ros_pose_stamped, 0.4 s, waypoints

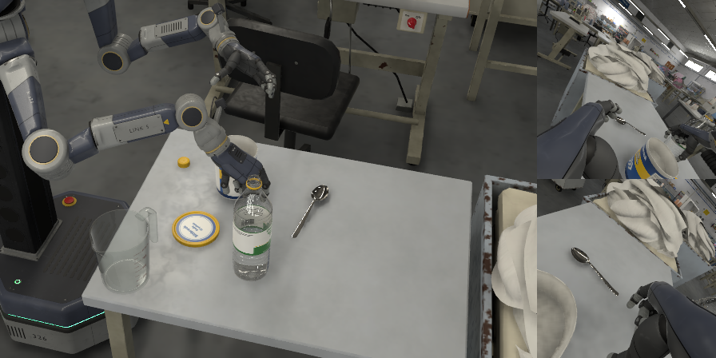R 641 -251 102, 2 -2 -100, 100 -7 3, 48, tips 15 3 124, 15 89 124, 6 44 74, -10 40 66, -22 39 59. L 555 40 180, 8 -95 -31, -100 -9 0, 96, tips 15 25 115, 21 -119 116, 4 -119 117, -13 -120 113, -28 -115 94. Camera 918 -1403 1209, -14 73 -67, 97 23 4
right_pose: {position: {x: 0.6407, y: -0.2513, z: 0.1015}, orientation: {x: 0.732, y: 0.681, z: 0.003, w: 0.015}}
right_gripper: {position: 0.0484}
right_thumb: {thumb_x: 0.0152, thumb_y: 0.0028, thumb_z: 0.1240}
right_index: {index_x: 0.0150, index_y: 0.0885, index_z: 0.1237}
right_middle: {middle_x: 0.0061, middle_y: 0.0438, middle_z: 0.0744}
right_ring: {ring_x: -0.0100, ring_y: 0.0402, ring_z: 0.0663}
right_little: {little_x: -0.0218, little_y: 0.0394, little_z: 0.0594}
left_pose: {position: {x: 0.5548, y: 0.0401, z: 0.1801}, orientation: {x: 0.597, y: -0.546, z: 0.432, w: 0.398}}
left_gripper: {position: 0.0960}
left_thumb: {thumb_x: 0.0153, thumb_y: 0.0255, thumb_z: 0.1155}
left_index: {index_x: 0.0208, index_y: -0.1187, index_z: 0.1159}
left_middle: {middle_x: 0.0042, middle_y: -0.1191, middle_z: 0.1174}
left_ring: {ring_x: -0.0128, ring_y: -0.1199, ring_z: 0.1133}
left_little: {little_x: -0.0279, little_y: -0.1147, little_z: 0.0945}

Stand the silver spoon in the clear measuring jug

right_pose: {position: {x: 0.7226, y: -0.2197, z: 0.1025}, orientation: {x: 0.761, y: 0.640, z: 0.086, w: -0.062}}
right_gripper: {position: 0.0219}
right_thumb: {thumb_x: 0.0170, thumb_y: 0.0224, thumb_z: 0.1065}
right_index: {index_x: 0.0176, index_y: 0.0692, index_z: 0.1074}
right_middle: {middle_x: 0.0064, middle_y: 0.0440, middle_z: 0.0751}
right_ring: {ring_x: -0.0100, ring_y: 0.0407, ring_z: 0.0658}
right_little: {little_x: -0.0216, little_y: 0.0394, little_z: 0.0592}
left_pose: {position: {x: 0.5541, y: 0.0401, z: 0.1803}, orientation: {x: 0.597, y: -0.546, z: 0.432, w: 0.398}}
left_index: {index_x: 0.0208, index_y: -0.1186, index_z: 0.1159}
left_ring: {ring_x: -0.0127, ring_y: -0.1201, ring_z: 0.1133}
left_little: {little_x: -0.0282, little_y: -0.1165, little_z: 0.0937}
